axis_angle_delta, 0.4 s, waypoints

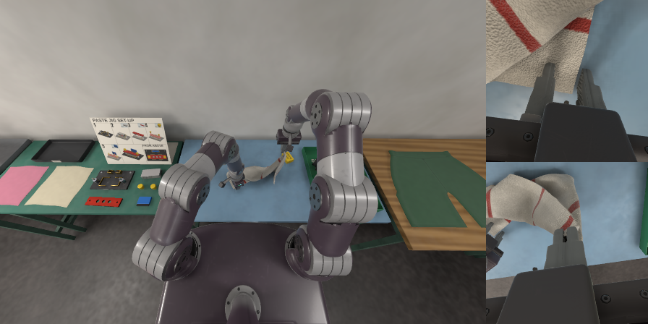R 504 -196 262, 6 0 -100, 0 -100 0, 3. L 436 40 14, 6 3 -100, -89 -45 -7, 28. Base. Head 0 56. Camera 15 -1 876, 56 0 -83, 0 -100 0

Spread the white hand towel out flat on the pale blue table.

right position: 0.0 0.0 0.0; rotation: -0.72 0.21 0.67 0.1; gripper: 0.0
left position: 0.6 0.3 -0.3; rotation: -0.93 -0.35 0.09 0.5; gripper: 1.0
base: 0.0 0.0 0.0
head: 0.1 0.1
